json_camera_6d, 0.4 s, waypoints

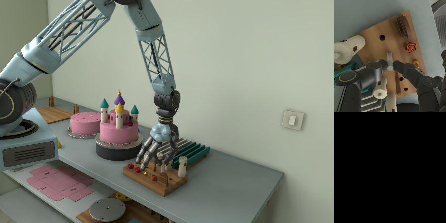R -18 212 1184, -6 95 30, -91 7 -41, 6, tips 0 -16 175, 30 103 173, 0 13 178, -30 103 173. Base. Camera 658, 6 -95 -29
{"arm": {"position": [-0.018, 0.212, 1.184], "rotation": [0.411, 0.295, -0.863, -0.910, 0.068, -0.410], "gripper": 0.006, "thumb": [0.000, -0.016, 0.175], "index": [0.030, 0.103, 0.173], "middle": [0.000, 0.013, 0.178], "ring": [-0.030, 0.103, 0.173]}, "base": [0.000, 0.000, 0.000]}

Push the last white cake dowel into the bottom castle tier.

{"arm": {"position": [-0.014, 0.136, 1.160], "rotation": [0.411, 0.295, -0.862, -0.909, 0.068, -0.410], "gripper": 0.000, "thumb": [0.000, 0.004, 0.166], "index": [0.030, 0.097, 0.175], "middle": [0.000, -0.019, 0.160], "ring": [-0.030, 0.097, 0.175]}, "base": [0.000, 0.000, 0.000]}
